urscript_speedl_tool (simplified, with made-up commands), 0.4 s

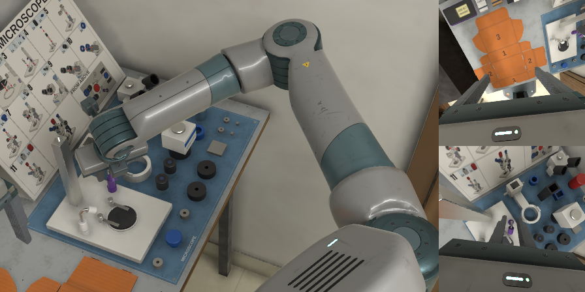R -228 1084 839, -19 91 38, 89 0 45, 30. L -343 876 495, 0 100 0, 55 0 84, 128. Base. Camera 1969, 0 77 64, 100 0 0

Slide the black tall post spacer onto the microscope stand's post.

right: speedl(in_tool([0.103, 0.051, -0.089, 0.17, 0.06, -0.30]), a=5)
right: rq_move(151)
left: speedl(in_tool([0.000, -0.001, 0.000, 0.00, 0.00, 0.00]), a=5)
left: rq_move(0)
set_base([0.000, 0.000, 0.000])
